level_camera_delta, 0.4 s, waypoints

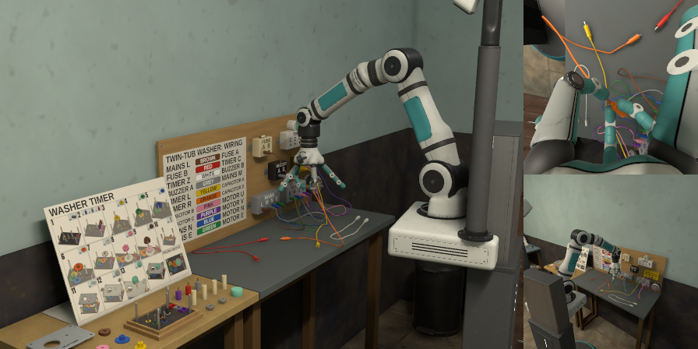R 164 555 2190, 1 100 -7, -25 7 97, 19, tips 0 -17 132, 112 -37 129, 11 14 133, -11 14 133, -112 -36 130. Base. Camera 721, 0 22 97, 100 0 0

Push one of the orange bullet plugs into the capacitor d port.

R530460510508491502485t500500500i500500500m480497489r521498489l499500500 B500499500
